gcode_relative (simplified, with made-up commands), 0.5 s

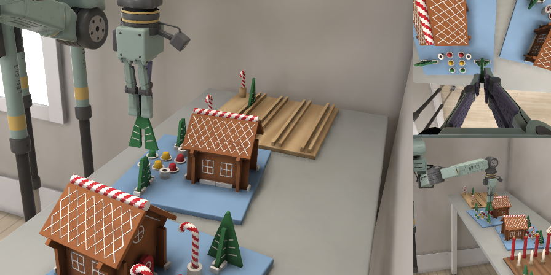R 599 -325 182, 0 0 -100, 10 -100 -1, 7. Base. Camera 1005 -1017 474, -34 85 -40, 92 39 3

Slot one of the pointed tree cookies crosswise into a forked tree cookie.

G91 G1 X-0.2 Y-1.0 Z-12.1 A0.0 B0.0 C0.0 S8.1
